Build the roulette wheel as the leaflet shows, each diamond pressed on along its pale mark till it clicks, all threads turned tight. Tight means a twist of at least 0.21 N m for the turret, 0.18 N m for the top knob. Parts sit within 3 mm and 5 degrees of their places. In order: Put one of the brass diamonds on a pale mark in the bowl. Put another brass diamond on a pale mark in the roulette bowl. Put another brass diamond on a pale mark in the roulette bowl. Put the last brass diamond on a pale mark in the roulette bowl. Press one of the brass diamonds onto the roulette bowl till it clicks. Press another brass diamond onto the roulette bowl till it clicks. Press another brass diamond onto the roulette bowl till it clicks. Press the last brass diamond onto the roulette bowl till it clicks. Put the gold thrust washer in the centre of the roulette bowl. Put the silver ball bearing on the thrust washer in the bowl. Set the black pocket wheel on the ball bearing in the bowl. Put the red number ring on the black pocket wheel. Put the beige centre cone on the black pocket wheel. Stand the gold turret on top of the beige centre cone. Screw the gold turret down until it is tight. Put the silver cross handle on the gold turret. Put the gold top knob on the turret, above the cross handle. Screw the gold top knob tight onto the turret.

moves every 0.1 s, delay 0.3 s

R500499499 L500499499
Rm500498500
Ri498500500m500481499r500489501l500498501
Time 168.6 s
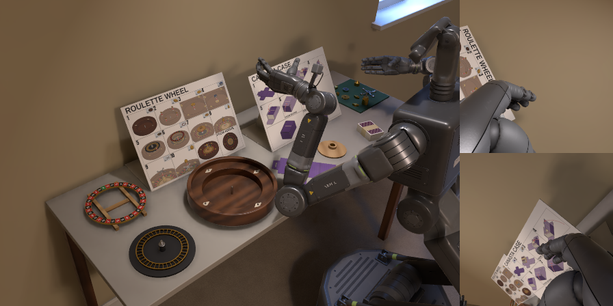C537 R647688651420484442440525576096t515488623i521606624m504606625r487607622l472604602e715755616 L545653581497486599600497502096t515512623i521394624m504394625r487393622l472396602e556732507

Ri496500500m500456485r500458494l502476507
Ri495500500m502446462r502437467l506446496
Rm502461457r503451448l507440468
Ri498500500m502484471l505464455
Rl501491466
Rm500499494l500501485
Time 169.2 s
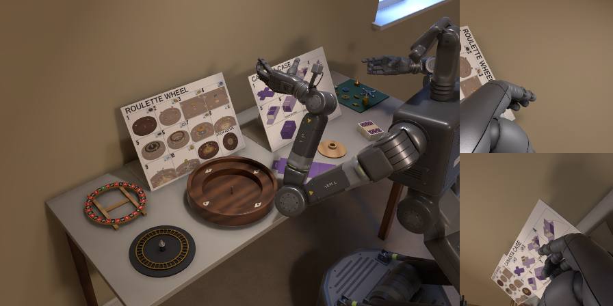C537 R647688651420484442440525576079t515488623i517606624m504559607r488560612l475574609e715755616 L545653580497486599600497502096t515512623i521394624m504394625r487393622l472396602e556732507

Rm500500495r500501495
R500499500l500500497
R499498500501500500500
R496497500502500500500
R493495501503500500500
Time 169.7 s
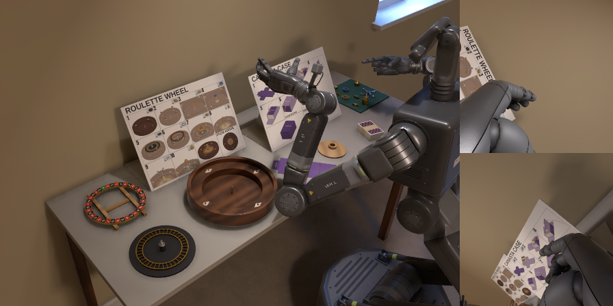C537 R647688651420484442440525576072t515488623i515606624m506543576r490539569l479539561e715755616 L545653580497486599600497502096t515512623i521394624m504394625r487393622l472396602e556732507

R491494501505500500500e500496508
R488492502506501500500e501495510
R486491502508501501500e500494512
R483489502509501501500e498493515
R481488502511501500500e498491517
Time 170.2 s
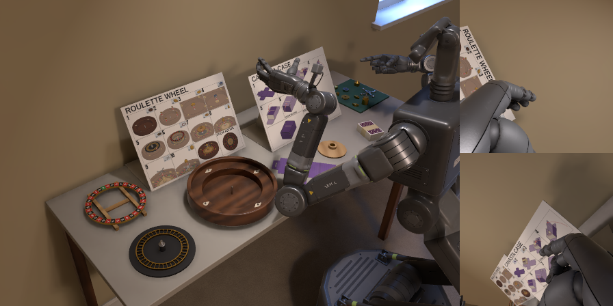C537 R645687652420486442440522577072t515488623i515606624m506544574r490540566l478539559e715754619 L545653580497486599600497502096t515512623i521394624m504394625r487393622l472396602e556732507

R478486502513501500500e498488519
R476486502514502500500e499487520
R475486501516502500500e499486521
R474485500518502500500e499484522
R473485499519502501500e500482523
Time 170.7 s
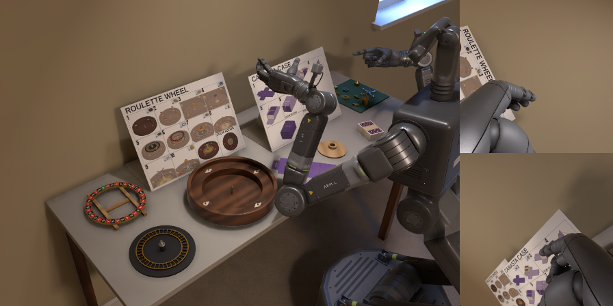C537 R636682653419495441441508580072t515488623i515606624m506544574r490540566l478539559e714750626 L545653581497486599600497502096t515512623i521394624m504394625r487393622l472396602e556732507

R471485498521503501500e501480523
R471486498522504500500e501478524
R472486498525504500500e502475524
R473488497526504500500e503473523
R473490497528504500500e505471522
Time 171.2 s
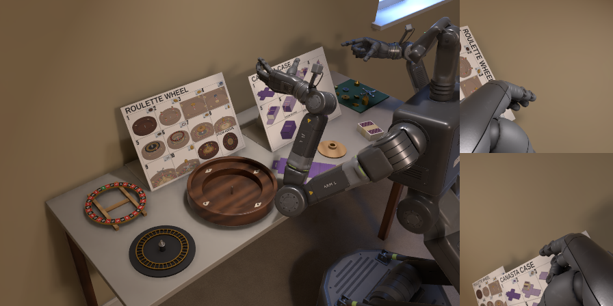C537 R623676653418512445443483581072t515488623i515606624m506544574r490540566l478539559e714741637 L545653581497486599600497502096t515512623i521394624m504394625r487393622l472396602e556732507

R474491497530504500500e506469521
R477494498531504500500e508468519
R479496499532504500500e510467518
R482499501534504500500e512466516
R485501502535504500500e514465513
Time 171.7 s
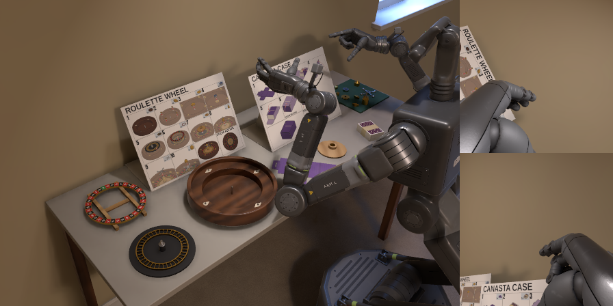C537 R609672653415534461448449568072t515488623i515606624m506544574r490540566l478539559e715728649 L545653581497486599600497502096t515512623i521394624m504394625r487393622l472396602e556732507

R489503503536503500500e516465510
R493505504537503501500e518465507
R497506505538501502500e519467505
R500506503540499503500e519469502
R503505499541496505500e518472500
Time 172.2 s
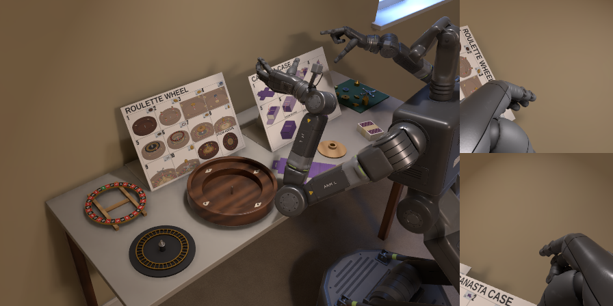C537 R600673655413548491451419532072t515488623i515606624m506544574r490540566l478539559e721711656 L545653581497486599600497502096t515512623i521394624m504394625r487393622l472396602e556732507

R506504491542492508500
R509505483541488511500
R511504474541485513500
R513506463542481513500
R515509452545477514500e501488501
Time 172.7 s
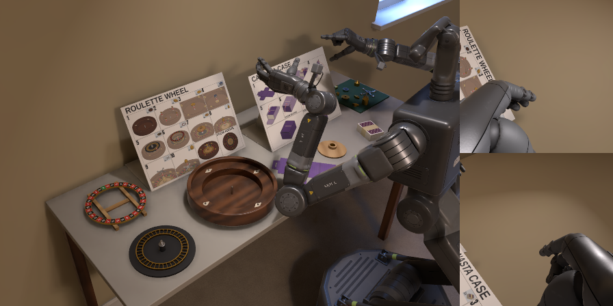C537 R600676657409538518458414471072t515488623i515606624m506544574r490540566l478539559e729696657 L545653581497486599600497502096t515512623i521394624m504394625r487393622l472396602e556732507

R517515444548474513500e497488503
R518521443548472511500e492488505
R517526446547473508500e489490506
R516529454545474506500e488491506
R515532463544476505500e488491506
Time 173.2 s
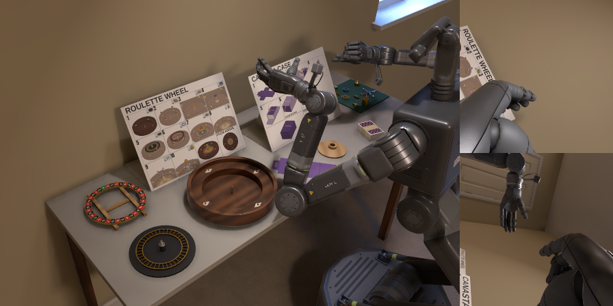C537 R607679638400505503495453412072t515488623i515606624m506544574r490540566l478539559e732690657 L545653581497486599600497502096t515512623i521394624m504394625r487393622l472396602e556732507

R515534474543478504500e487489506
R514536483543480503500
R512535493542481501500
R511534503542483500500
R510532512541484499500e488486504
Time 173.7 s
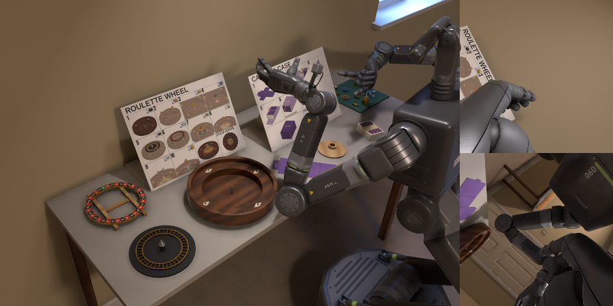C537 R615694617407506465536528411072t515488623i515606624m506544574r490540566l478539559e727685659 L545653580497486599600497502096t515512623i521394624m504394625r487393622l472396602e556732507

R509528519540486499500e490486503
R507523525540487498500e489484503
R507519530539488497500e488484502
R506514534538489496500e489485502
R505510536537489495500e490483502
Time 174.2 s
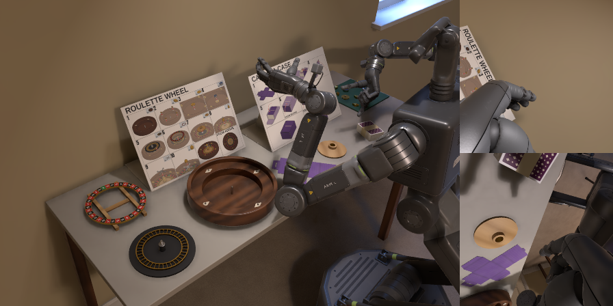C537 R621712619419535453554575462072t515488623i515606624m506544574r490540566l478539559e722679661 L545653581497486599600497502096t515512623i521394624m504394625r487393622l472396602e556732507

R505506536536490494500e488481501
R507501537536490493500e488479500
R509499535535490491500e489479499
R511499533532491489500e489480499
R512497529528492488500e490479498
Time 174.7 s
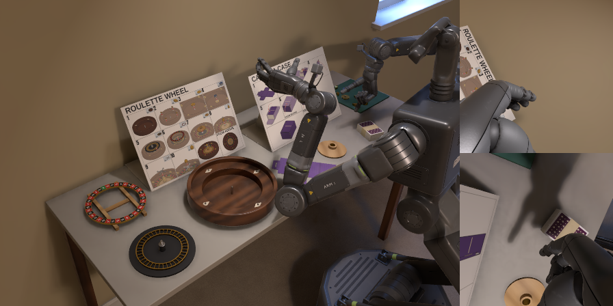C537 R624720636430565470560576523072t515488623i515606624m506544574r490540566l478539559e717672662 L545653581497486599600497502096t515512623i521394624m504394625r487393622l472396602e556732507

R513497524524493488500e491479497
R513496520520494488500e491479496
R513495517517495489500e492483496
R513495515515496489500e492484496
R512495514513497491500e495486496
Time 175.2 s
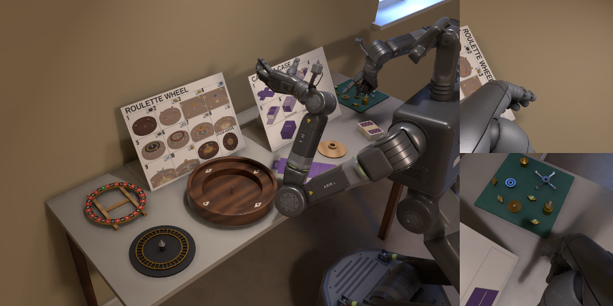C537 R630720653446584498564543564072t515488623i515606624m506544574r490540566l478539559e712662661 L545653581497486599600497502096t515512623i521394624m504394625r487393622l472396602e556732507

R511494512511498492500e495488496
R510494511510498493500e496489496
R509494509509499493500
R507495507507499495500
R505496504505499496500
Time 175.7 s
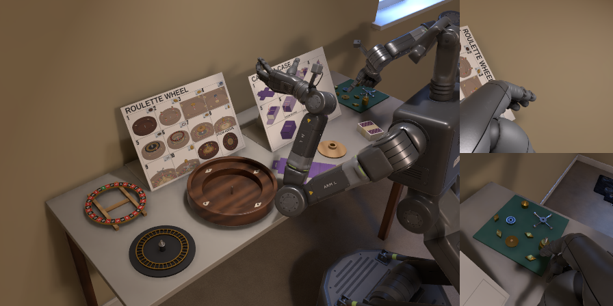C537 R636719662459590517563515576072t515488623i515606624m506544574r490540566l478539559e710654659 L545653581497486599600497502096t515512623i521394624m504394625r487393622l472396602e556732507

R504497503503499498500e499494497
R503497501502500499500e499496498
hold
L501499499
R500499500
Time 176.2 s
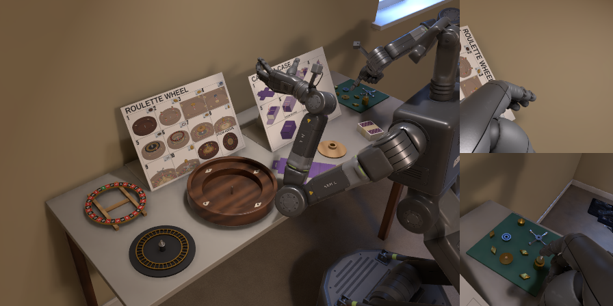C537 R639717666467591526562501578072t515488623i515606624m506544574r490540566l478539559e709651658 L545653581497486599600497502096t515512623i521394624m504394625r487393622l472396602e556732507

hold
hold
R501501503500498500500t500506502i500495502
R501503510500494500500t500511502i500489502
R501507519500489500500t500511501i500489501
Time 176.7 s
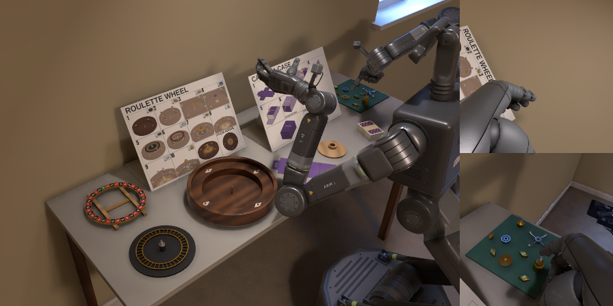C537 R639716666467591526563500578072t515488623i515606624m506544574r490540566l478539559e709651658 L545653581497486599600497502096t515512623i521394624m504394625r487393622l472396602e556732507

R501510526500485500500t500511500i500488500e532529503
R501512532501482501500t500509499i500490499e538540502
R502513536501481501500t500510500i500489500e540544499
R502513537501480501500t500511500i500488500e536533494
R501513537501480501500t500511500i500488500e532524492
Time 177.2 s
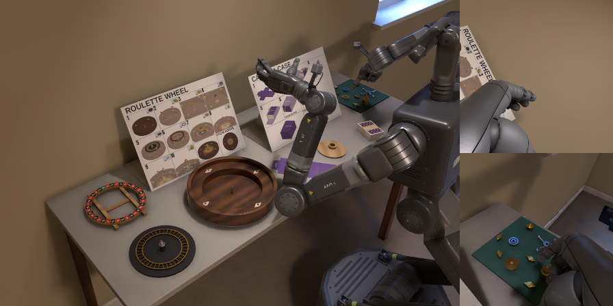C537 R639719672464591522552501585052t515501625i515592626m506544574r490540566l478539559e716656659 L545653581497486599600497502096t515512623i521394624m504394625r487393622l472396602e556732507

R500512536500480501500t500510500i500488500e525520493
R500513535500480501500t500509500i500495500e519518494
R500513536500479501500t500508500i500495500e514514494
R500513536501480501500t500505499i500492499r500500499e508508496
R499513536501480501500t502522494i503474492m500500497r500500498l501501498e502506499
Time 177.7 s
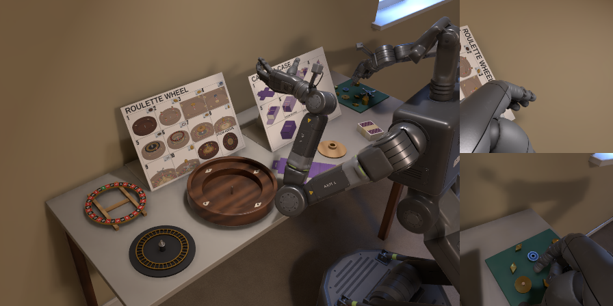C537 R639726690458590509522501597026t515517625i515573625m506543574r490540566l478539559e732672657 L545653581497486599600497502096t515512623i521394624m504394625r487393622l472396602e556732507

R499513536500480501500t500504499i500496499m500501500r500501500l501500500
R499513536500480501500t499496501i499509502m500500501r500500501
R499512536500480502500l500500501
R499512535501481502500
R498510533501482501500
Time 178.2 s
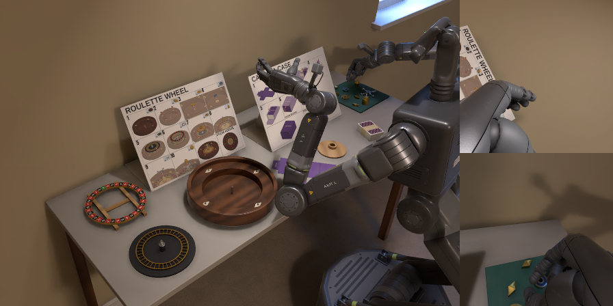C537 R639734707457590494488501599000t516535622i517554621m506544572r490540565l479539558e735676656 L545653581497486599600497502096t515512623i521394624m504394625r487393622l472396602e556732507

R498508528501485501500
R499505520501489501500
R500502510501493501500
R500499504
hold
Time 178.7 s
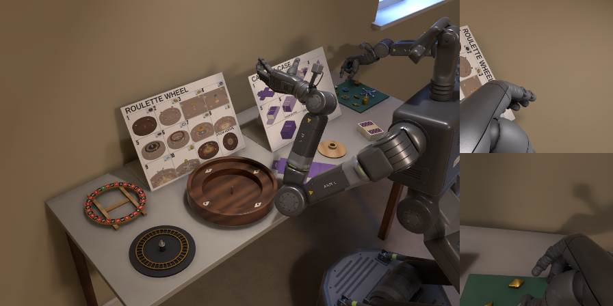C537 R638740723460589481459501591015t515526624i515568625m506544574r490540566l479539559e725678660 L545653581497486599600497502096t515512623i521394624m504394625r487393622l472396602e556732507

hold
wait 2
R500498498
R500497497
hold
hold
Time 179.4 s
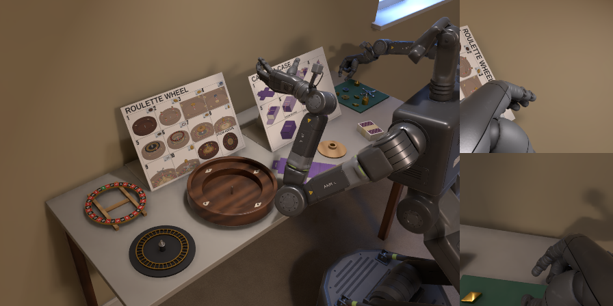C537 R638741726460589479453500588015t515525624i515568625m506544574r490540566l479539559e723680661 L545653581497486599600497502096t515512623i521394624m504394625r487393622l472396602e556732507

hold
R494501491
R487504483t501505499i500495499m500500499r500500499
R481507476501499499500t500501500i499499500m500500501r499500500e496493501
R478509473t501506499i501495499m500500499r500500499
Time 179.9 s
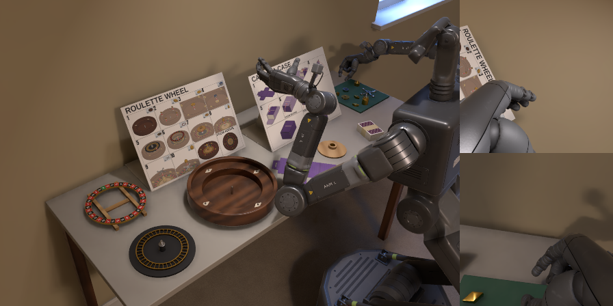C537 R638741726460589479453500589015t515525624i515568625m506544574r490540566l479539559e723679661 L545653581497486599600497502096t515512623i521394624m504394625r487393622l472396602e556732507

R477509472t501512497i502489497m500500497r500500497l500500497e492498503
R478511473500499500500t500498501i500502501m500500501r500500501l500500501e494503502
R483511478m500500502r500500501l500500501e494503502
R488511484500499500500m500500502e493501502
R494512491i499502500
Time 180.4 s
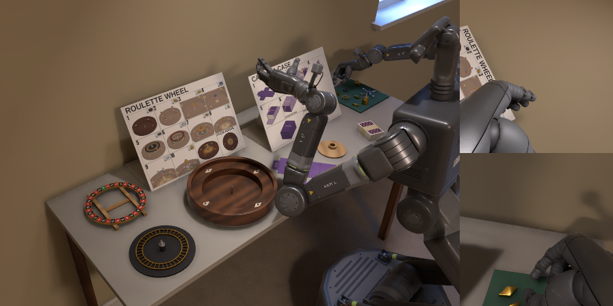C537 R629745715461590479453500588001t516535622i517559623m506543572r490540564l479539558e721677661 L545653581497486599600497502096t515512623i521394624m504394625r487393622l472396602e556732507

R498511496
R501507499
hold
hold
Rt499500500
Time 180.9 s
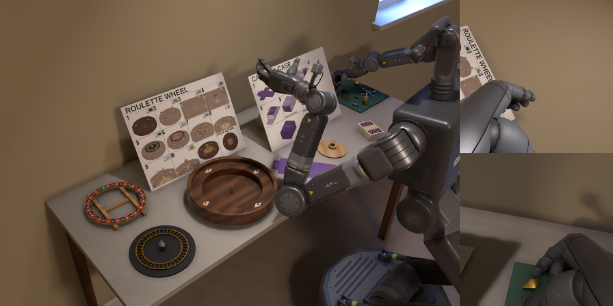C537 R624751710461590479452500588013t516526625i515566625m506543575r490540566l478539559e718678662 L545653581497486599600497502096t515512623i521394624m504394625r487393622l472396602e556732507

hold
Rt499506500i500495500
R500501499
R500500499i500494500
Rt499507499i501494500
Rt499506499i501494500
Rt499503500i501494500
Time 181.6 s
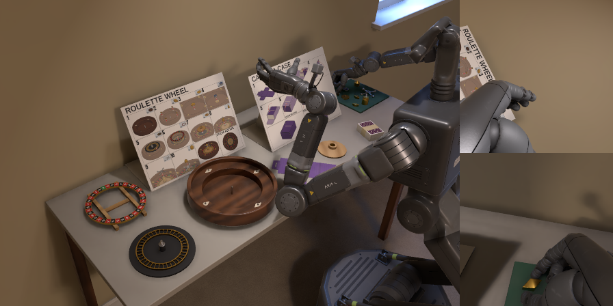C537 R625751709461590479452500588008t516529625i515562626m506543574r490540566l478539559e718679662 L545653581497486599600497502096t515512623i521394624m504394625r487393622l472396602e556732507

Rt499504498i500496498m500500499
Rt499509497i501492497m500500497r500501498l500500498
Rt500513496i502489496r500500497l501500497
Ri502490496m500500497r500500497
Ri502489496m500500497r500500497l501501497
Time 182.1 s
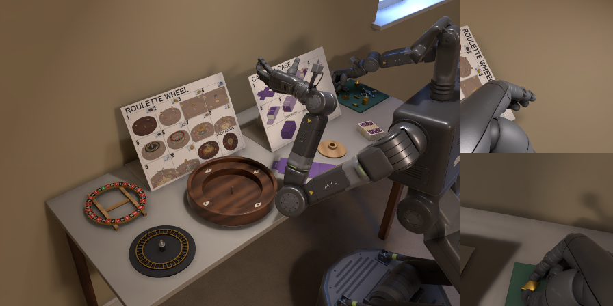C537 R624751709461590479452500588004t516532625i516558626m506543574r490540566l478539559e718679662 L545653581497486599600497502096t515512623i521394624m504394625r487393622l472396602e556732507

Rm500500497r500500497
R500495498m500500497r500500497l500500498
R500487496m500500497r500500497l500500498
R500477489500501500500t500511497i501491497m500500497l500501498
R502470478500502500500t500507498i500494498m500500497r500501498l500501498e519496494
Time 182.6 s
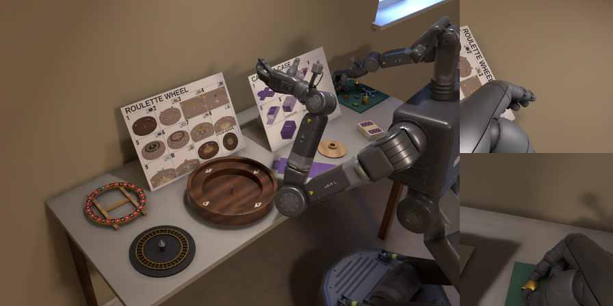C537 R624751709461590479452500588002t516533624i516557625m506544569r490540561l479540555e718679662 L545653581497486599600497502096t515512623i521394624m504394625r487393622l472396602e556732507

R506470465500503500500t500506499i500495499m500501498l500501499
R512476456r499502500
R517480450500502500500t500507498i501493498l500500501
R520484447500503500500t501508498i502491497r500501500
R518486446500503500500t501509497i502490496m500500499r500501499l500500499
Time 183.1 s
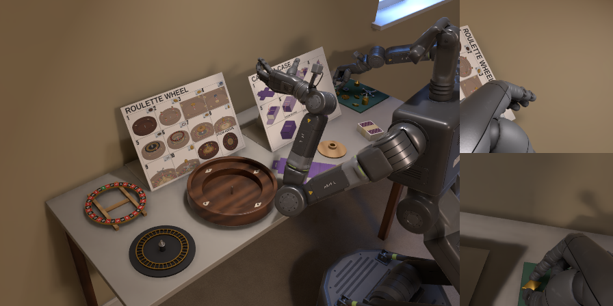C537 R626740700461590480454500589003t516533625i516558626m507545565r490541558l478541552e725677660 L545653581497486599600497502096t515512623i521394624m504394625r487393622l472396602e556732507

R513486445500503500500t501511497i502489496r500501498
R505486445499503499500t501512496
R495485445499503499500m500500499l500501499
R484486447499503499500
R473486451500503500500i501489496e465482520
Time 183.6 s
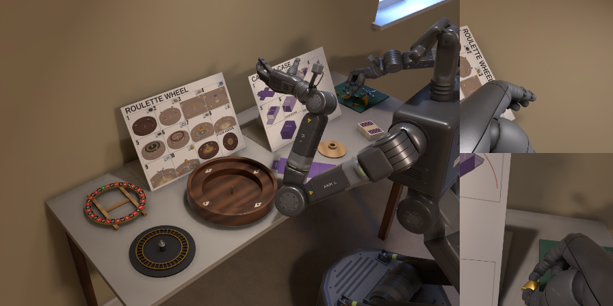C537 R634733675459590483459499591003t516533625i516557625m507545564r490543557l478541552e741680652 L545653581497486599600497502096t515512623i521394624m504394625r487393622l472396602e556732507

R465487456500503500500
R461486460500502500500
R460488463499502500500
R462489466499502500500t501510497i502490497
R468490472500502500500t501511497i502489496e444483507
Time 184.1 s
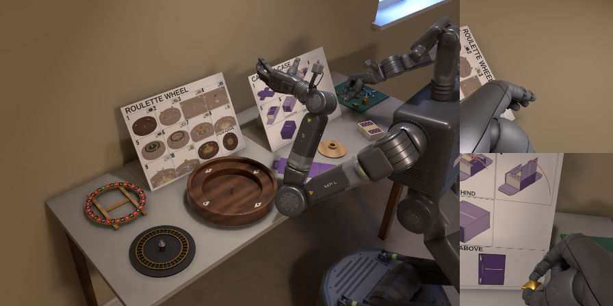C537 R623726652459590485464499593003t516534624i516558625m507545563r490543556l478542551e730675657 L545653581497486599600497502096t515512623i521394624m504394625r487393622l472396602e556732507

R477492479500502500500t501510497i502490497e459485503
R487494487t501508498i501491497
R495497494t500505499i500495499m500500501l501499501
R499498498m500500502r500499501
Rr500499502l501499502
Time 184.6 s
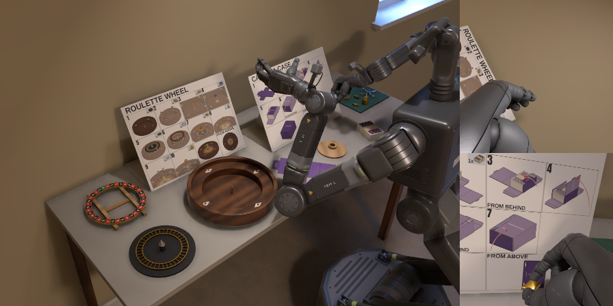C537 R608722638459590486467500594003t516533624i516558626m507545563r490543556l478542551e703666663 L545653581497486599600497502096t515512623i521394624m504394625r487393622l472396602e556732507

Ri501494498m500499502r500499502
hold
hold
R501500500
hold
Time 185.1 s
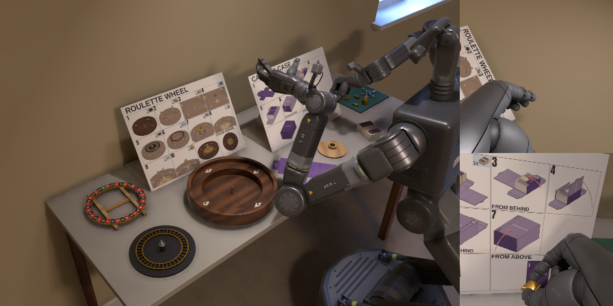C537 R607722637458590486467500595003t516533625i516558626m507544565r490542558l479541553e700665663 L545653581497486599600497502096t515512623i521394624m504394625r487393622l472396602e556732507

hold
hold
B500501501
B500506507
B500517520
B499529535
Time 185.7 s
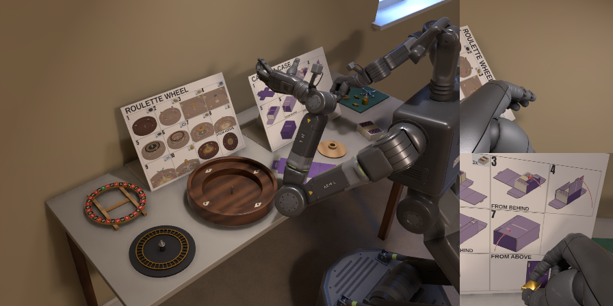C537 R607722637459590486467500595003t516533625i516558626m507544566r490542559l479541553e700665663 L545653581497486599600497502096t515512623i521394624m504394625r487393622l472396602e556732507

B498541550
B497551561
B497558569
B496562574
B496564577
